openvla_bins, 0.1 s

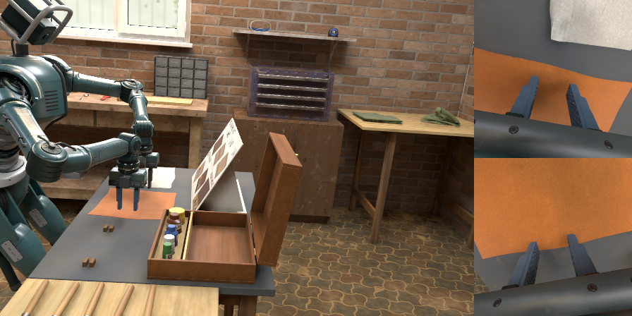R -352 155 1410, -8 96 28, 100 8 0, 40. L -349 98 1613, -7 96 28, 100 8 0, 40. Base. Camera 1404, 7 -96 -28

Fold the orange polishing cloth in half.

128 132 129 128 127 128 93 128 133 129 128 128 128 93 128 128 128
